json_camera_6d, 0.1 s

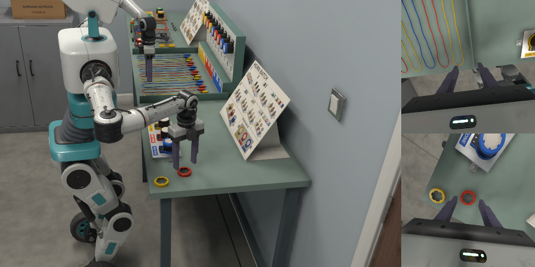R -58 109 1574, -5 86 50, 81 -26 53, 67. L -250 -276 2050, -5 86 50, 19 50 -84, 60. Base. Camera 937, 5 -86 -50
{"right": {"position": [-0.058, 0.109, 1.574], "rotation": [-0.586, -0.433, 0.685, 0.809, -0.264, 0.526], "gripper": 0.067}, "left": {"position": [-0.250, -0.276, 2.050], "rotation": [0.980, -0.057, 0.193, 0.195, 0.502, -0.842], "gripper": 0.060}, "base": [0.000, 0.000, 0.000]}

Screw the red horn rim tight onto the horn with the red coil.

{"right": {"position": [-0.060, 0.120, 1.581], "rotation": [-0.586, -0.433, 0.685, 0.809, -0.263, 0.525], "gripper": 0.067}, "left": {"position": [-0.250, -0.276, 2.050], "rotation": [0.980, -0.057, 0.193, 0.195, 0.502, -0.842], "gripper": 0.060}, "base": [0.000, 0.000, 0.000]}
